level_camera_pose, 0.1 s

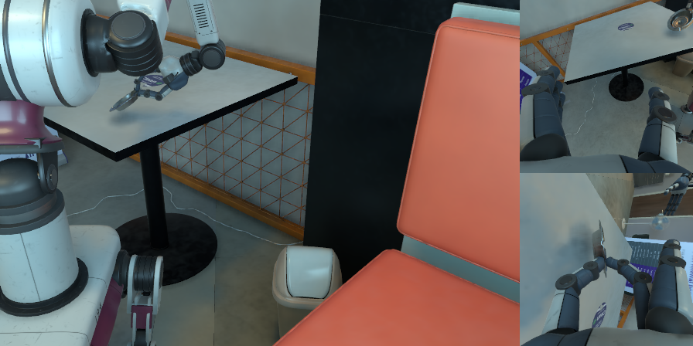R -330 491 1308, -89 46 2, -46 -89 3, 0, tips 0 -9 145, 23 87 142, 0 6 146, -23 87 142. L -953 392 1271, 63 38 67, 61 28 -74, 126, tips 0 76 145, 23 -74 147, 0 -74 147, -23 -74 147. Camera 1334, 1 50 86, 100 -1 0
R418623577411546502454411503000t500500500i500500500m500500500r500500500 L262598568563538567561528426126t500500500i500500500m500500500r500500500

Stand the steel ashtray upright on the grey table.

R415626578412547502453412501000t500506498i500503498m500487493r500503498
